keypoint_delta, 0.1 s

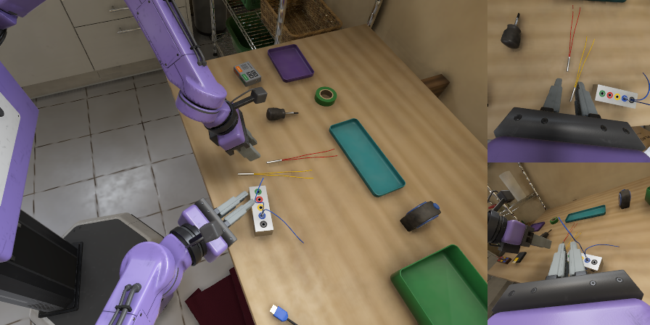R 15 550 254, 68 26 68, 65 20 -73, 9. L 34 595 412, 48 87 7, 18 -1 -98, 28. Camera 676, 2 85 53, 100 -3 0

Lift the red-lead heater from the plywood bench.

R499491509478488521498511501 L525517505492505504490504503
